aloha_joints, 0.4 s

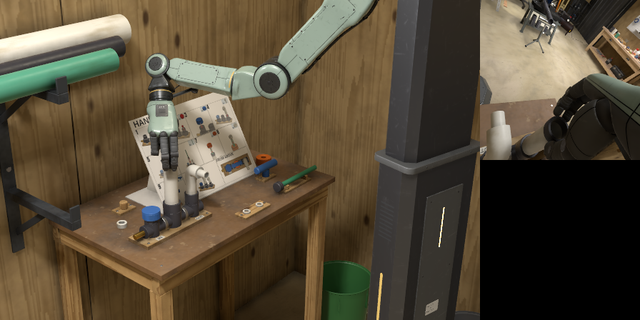R joints -33 33 62 35 -109 -108, 467 372 994, 0 0 -100, -85 52 1, 46, tips 19 23 149, 31 88 150, 8 89 150, -14 48 80. Torso joints 835. Base. Camera -1163 1301 1801, 75 -53 -40, -58 -81 0
[-0.573, 0.582, 1.073, 0.616, -1.906, -1.888, 0.40, 0.019, 0.023, 0.149, 0.031, 0.088, 0.150, 0.008, 0.089, 0.150, -0.014, 0.048, 0.080, 0.835, 0.000, 0.000, 0.000]

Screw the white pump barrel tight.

[-0.574, 0.575, 1.088, 0.611, -1.899, -1.869, 0.33, 0.020, 0.028, 0.148, 0.030, 0.085, 0.150, 0.008, 0.085, 0.150, -0.014, 0.048, 0.080, 0.835, 0.000, 0.000, 0.000]
